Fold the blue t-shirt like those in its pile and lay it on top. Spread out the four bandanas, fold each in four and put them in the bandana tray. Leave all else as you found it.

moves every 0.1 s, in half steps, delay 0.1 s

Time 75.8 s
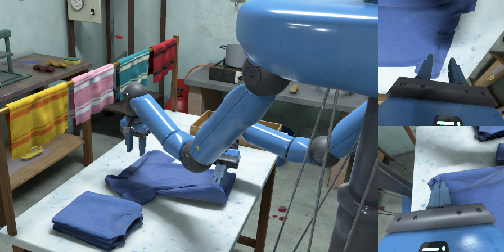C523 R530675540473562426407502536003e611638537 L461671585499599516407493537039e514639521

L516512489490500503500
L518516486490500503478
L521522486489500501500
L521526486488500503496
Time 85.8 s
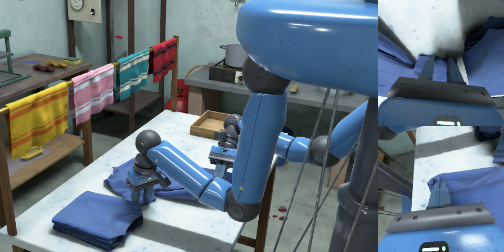C523 R530675540473562426407502536003e611638537 L471689532489598514421500439028e544655486

hold
L500502500500500500495
hold
hold
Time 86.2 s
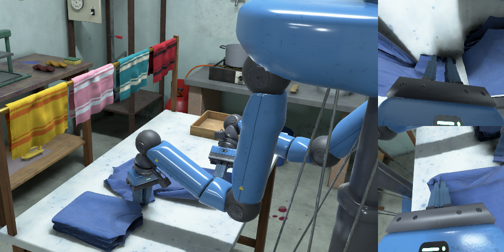C523 R530675540473562426407502536003e611638537 L471689532489598514421500439023e544655486

hold
L500502500500500500493
hold
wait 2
L502502501501500498495
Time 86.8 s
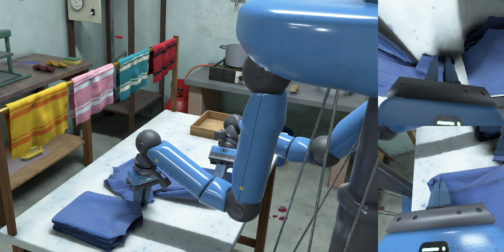C523 R530675540473562426407502536003e611638537 L471689532489598513421499439016e544655486

hold
hold
hold
L501502498500500500496
hold
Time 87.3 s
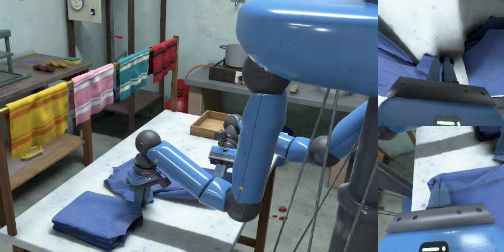C523 R530675540473562426407502536003e611638537 L471689532489598514421500439011e544655486

hold
hold
L500502500500500500495
hold
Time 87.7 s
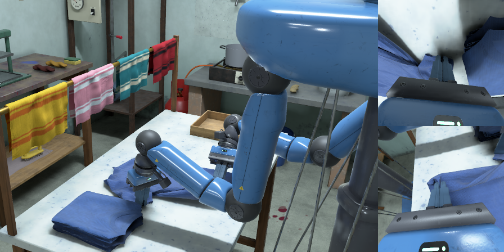C523 R530675540473562426407502536003e611638537 L471689532489598514421500439003e544655486

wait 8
L500496500502502501500
L500486500503504502500
L496474499508506503500
L494466498511510506500
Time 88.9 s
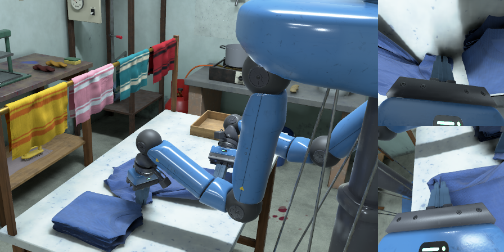C523 R530675540473562426407502536003e611638537 L471688532488598515420500440003e545655486

L491462495510512507500
L488460493510514507500
L486464492511516506500
L485468491511516506500
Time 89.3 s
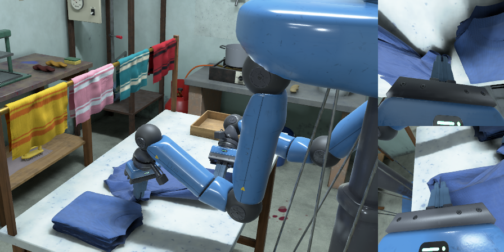C523 R530675540473562426407502536003e611638537 L469679531485596525414500449003e544655486

L480470487509518505500
L475472483508518503500
L473474479508520503500
L471476475508522503500
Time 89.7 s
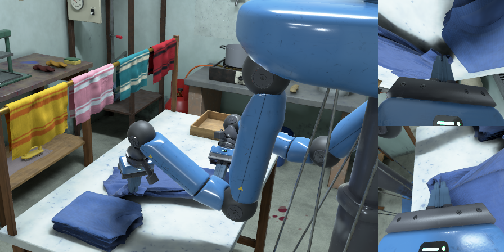C523 R530675540473562426407502536003e611638537 L465673528486593533409500459003e541654486

L471482475508520503500
L471486478506516502500
L478490483503512502500
L485492486502510501500
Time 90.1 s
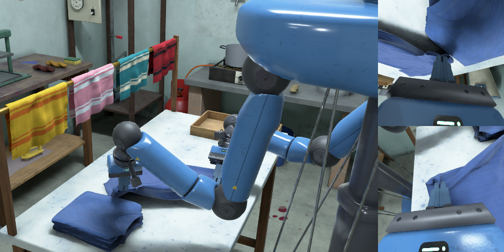C523 R530675540473562426407502536003e611638537 L458669523489591540404500473003e534653486

L490496493
hold
hold
L500498500
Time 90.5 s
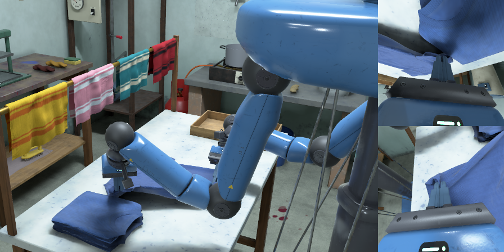C523 R530675540473562426407502536003e611638537 L456668521491591541402500478003e531653486

hold
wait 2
L499496504498502503500
L500494510495506506500
L501492516494510511500
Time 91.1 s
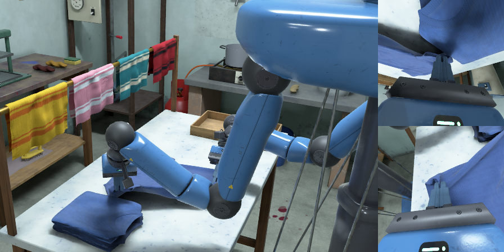C523 R530675540473562426407502536003e611638537 L456667521491591541402499479003e531653487

L501488521492512514500
R501500498 L502486527489514517500
L502486530488516519500
L504488531488516519500
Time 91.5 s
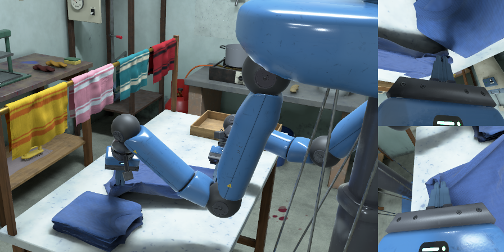C523 R530675540473562426407502536003e611638537 L457665526485592536401489489003e531653488

R503502500 L504490531488516519500
R501502498 L504492531489518517500
L504492531491518515500
L504494531491516515500
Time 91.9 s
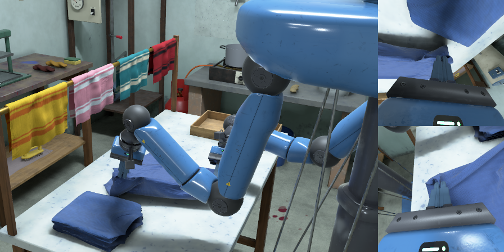C523 R530676540473562426407502536003e611638537 L458663533477593530403475503003e533653490

R500502500 L504496531491516515500
L505498529490516513500
R503502500 L507498530490516513500
R503502500 L506500532489516511500
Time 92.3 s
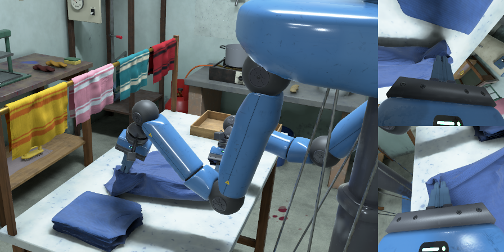C523 R530676540473562426407502536003e611638537 L459662539471592526408466517003e534653492

R500504500 L506504532485516509500
R500504500 L506506532481516508500
R500504500 L506506532480516507500
R500506500501500498500 L506508532476516504500
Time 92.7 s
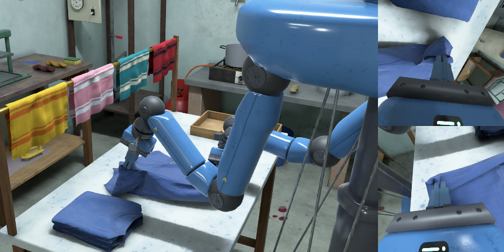C523 R530677540473562426407502536003e611638537 L460663547467592519414462533003e533653495

R500506500 L507510533475514503500
R500506500 L507510533475514503500
R500508500 L507512530474512500500
R500508500503500500500 L508514532476512499500
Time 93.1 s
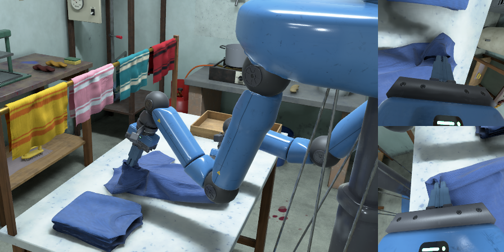C523 R530678540474562426407503536003e611638537 L461665554465594505419467549003e530651502

R500506500 L510514530477512497500
R501506498 L508516529478510496500
R501508498 L508520529479508494500
R501510498 L511526529479508491500
